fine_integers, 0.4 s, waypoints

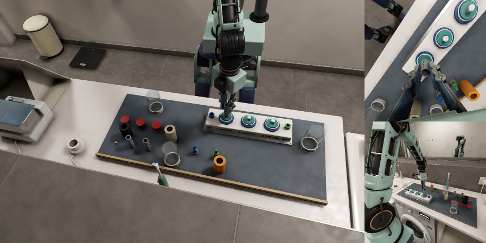R 462 44 132, 1 0 -100, 63 78 0, 20. Base. Camera 1085 81 914, -55 -19 -81, -20 97 -9
46247,4434,13222,10488,29535,-10,2044,0,0,0

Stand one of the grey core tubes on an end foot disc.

46337,4392,13022,10491,29541,-15,3065,2,-8,0
